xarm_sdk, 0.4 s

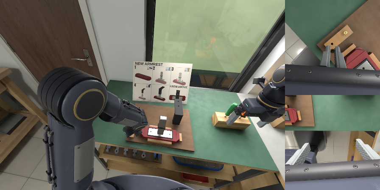R 335 -383 300, 0 0 -100, 0 -100 0, 110. L 388 83 76, 24 20 -95, 64 -77 0, 10. Base. Camera 53 4 718, 70 5 -71, 6 -100 0
right.set_servo_cartesian([334.7, -383.3, 299.8, -180.0, 0.1, 0.0])
right.set_gripper_position(850)
left.set_servo_cartesian([387.5, 83.5, 76.1, 179.9, -18.0, 39.7])
left.set_gripper_position(75)
base.move(0.0, 0.0, 0.0)

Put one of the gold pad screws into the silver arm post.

right.set_servo_cartesian([334.7, -383.4, 299.7, -180.0, 0.1, 0.0])
left.set_servo_cartesian([330.3, 19.3, 87.2, 180.0, -18.0, 39.7])
left.set_gripper_position(0)
